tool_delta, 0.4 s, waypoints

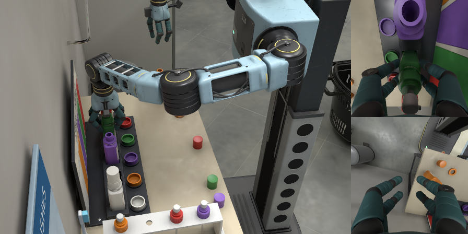R -58 789 1357, 0 100 0, 44 0 -90, 28, tips 19 -22 131, 19 22 131, -19 22 131, -19 -22 131. L -213 891 984, 0 100 1, -98 0 -19, 31, tips 19 24 129, 19 -23 130, -19 -22 130, -19 24 130. Base. Camera 1789, 0 66 75, 100 0 0

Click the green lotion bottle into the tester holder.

R500500500i500500500m500500500r500499500 L500500503500501500499t500502500i500498500m500498500r500502500 B500500500
